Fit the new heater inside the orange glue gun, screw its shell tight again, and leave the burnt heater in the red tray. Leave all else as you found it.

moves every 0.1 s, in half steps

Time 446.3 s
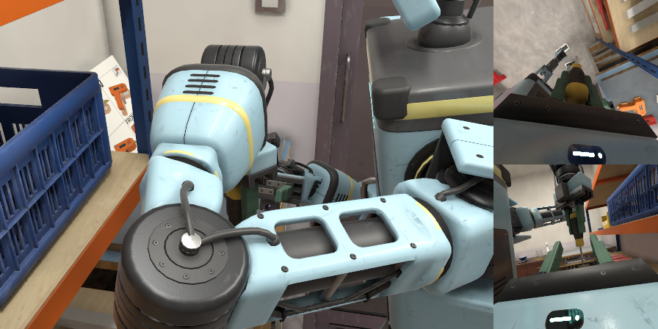C530 R507611426475458413404499528052e588663498 L500607401504600499441503580029e489569326

B494478486
B493475483
B492472481
B491469480
B490466479
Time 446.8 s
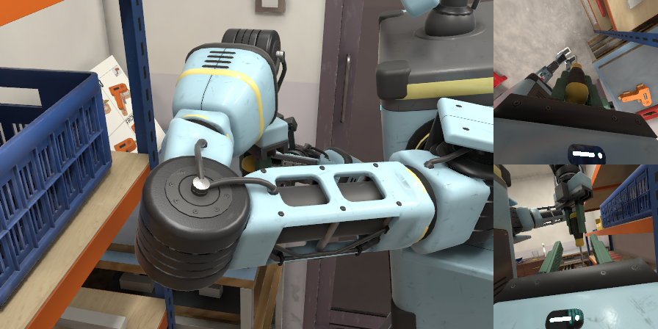C530 R514611445469458414406499535052e599663511 L506607421504600499446503584029e490569346

B490465477
B490464476
B489464476
R500500500 B489464476
B490465477
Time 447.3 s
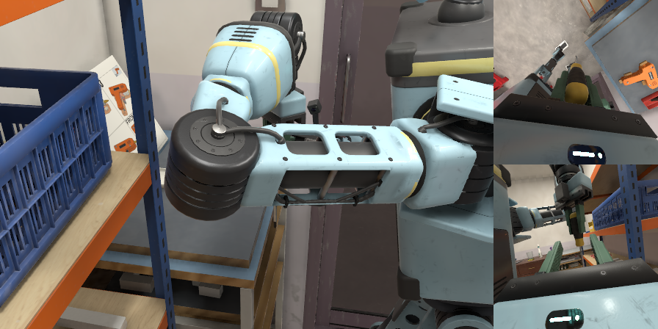C530 R525611467462458417409499542052e616663527 L514607444503600498453503588029e492569372

B490467479
B491469480
B492472481
B493475483
B494479486
